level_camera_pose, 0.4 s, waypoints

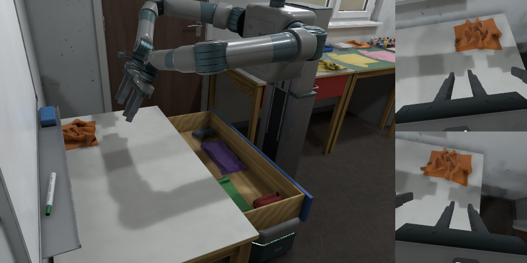R -333 586 1305, -43 88 -21, -44 0 90, 41. L -262 586 1137, -43 88 -21, -44 0 90, 41. Base. Camera 1469, 2 49 87, 100 -5 0
R417647576457588479456500590041 L434646534457588479456500590041 B500500500

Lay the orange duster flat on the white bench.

R389665562455587478456500590041 L407666522454586477456500590041
